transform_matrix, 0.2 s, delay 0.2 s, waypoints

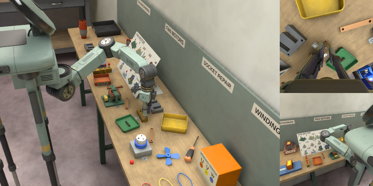R 633 -166 68, 0 0 -100, -63 -78 0, 14. Base. Camera 186 -1276 1037, 28 76 -58, 95 -32 3
matrix: 0.777 -0.630 0.000 0.633 -0.630 -0.777 0.000 -0.166 0.000 0.000 -1.000 0.068; gripper: 0.014
base: 0.000 0.000 0.000

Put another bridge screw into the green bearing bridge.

matrix: 0.772 -0.636 0.003 0.633 -0.636 -0.772 -0.002 -0.166 0.004 0.000 -1.000 0.043
base: 0.000 -0.001 0.000
